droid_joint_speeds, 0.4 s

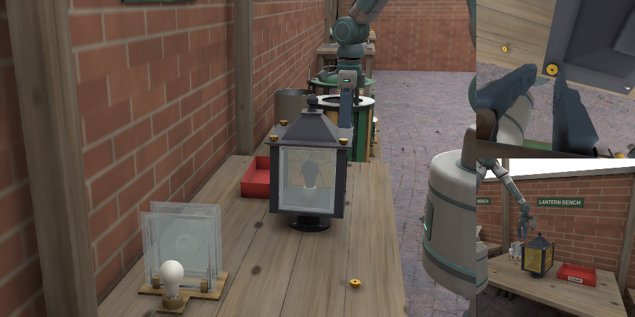R joints 25 15 126 1 39 148, 406 -172 353, 1 1 -100, 11 -99 -1, 33. Torso joints 301. Base. Camera 166 1273 684, 35 -89 -29, -93 -36 -1

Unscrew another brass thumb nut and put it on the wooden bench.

[0.01, 0.05, 0.00, -0.01, -0.05, 0.02, 0.63, 0.000, 0.000, 0.000, 0.000]
